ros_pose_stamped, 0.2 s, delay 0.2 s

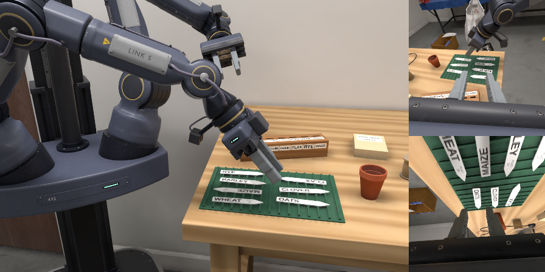R 494 320 71, 41 49 -77, -76 65 0, 32. L 224 370 209, 86 -28 -42, -40 -89 -23, 32. Camera 995 -60 394, -84 39 -37, 43 90 -2
right_pose: {position: {x: 0.4938, y: 0.3204, z: 0.0705}, orientation: {x: -0.394, y: 0.854, z: 0.143, w: 0.307}}
right_gripper: {position: 0.0316}
left_pose: {position: {x: 0.2245, y: 0.3703, z: 0.2089}, orientation: {x: 0.809, y: -0.238, z: 0.537, w: 0.018}}
left_gripper: {position: 0.0317}

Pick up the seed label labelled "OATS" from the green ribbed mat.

right_pose: {position: {x: 0.4935, y: 0.3218, z: 0.0630}, orientation: {x: -0.396, y: 0.852, z: 0.143, w: 0.311}}
left_pose: {position: {x: 0.2246, y: 0.3696, z: 0.2091}, orientation: {x: 0.809, y: -0.238, z: 0.537, w: 0.018}}
